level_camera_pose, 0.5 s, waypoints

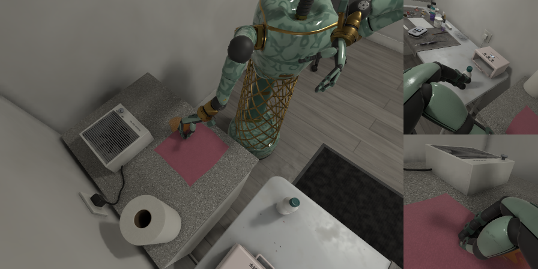R -116 714 365, -26 81 -52, -94 -9 33, 0, tips 12 37 102, 18 43 105, 4 47 101. L 285 446 419, -85 49 -21, -35 -22 91, 81, tips 13 10 103, 18 -89 104, 3 -89 105. Camera 727, -6 88 46, 100 7 0
R471678341474581448406491533000t500500500i500500500m500500500 L571611355415549479465478591081t500500500i500500500m500500500

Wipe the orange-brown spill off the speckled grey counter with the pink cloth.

R454679363461582457419492558007t501493502i500506501m499505507
